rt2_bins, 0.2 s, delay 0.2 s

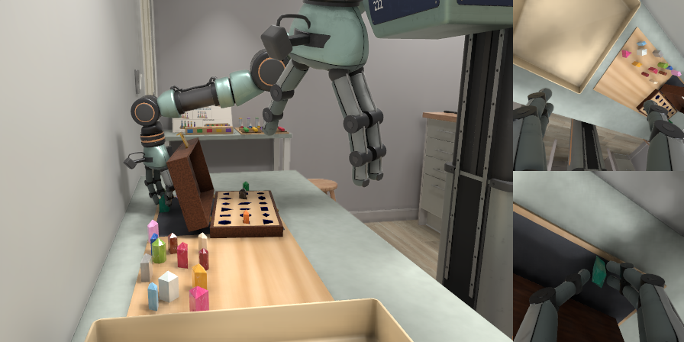R 564 -355 45, -12 -7 -99, 52 -85 0, 23, tips 0 -21 146, 12 20 147, -12 19 147. L 364 281 279, 0 -26 -97, 50 -84 22, 126, tips 0 75 145, 12 -74 147, -12 -74 147. Base. Camera 507 722 348, -17 -96 -21, -98 17 0

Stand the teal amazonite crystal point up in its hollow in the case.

0 128 128 128 128 128 128 236 128 129 128 128 128 128 128 127 128 128 128 128 128 128 128 0 128 128 128 128 128 128 128 128 128 128 128 128
